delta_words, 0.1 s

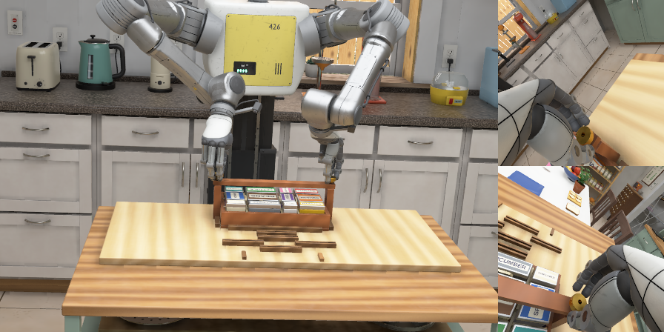R -49 574 1962, -1 100 1, -24 0 -97, 29, tips 15 28 134, 26 73 135, 7 73 136, -11 43 71. L 245 574 1982, 1 100 0, -35 0 -94, 28, tips 15 -28 134, 26 -73 135, 7 -73 135, -11 -44 71. Base. Camera 715, 1 27 96, 100 -5 0

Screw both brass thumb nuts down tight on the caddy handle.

R left 1 ccw 29 tipright 1 close 1t500500500i500500500m500500500r500500500 L down 1 away 1 ccw 29 tipleft 1 open 1t500500500i500500500m500500500r500500500 B500500500
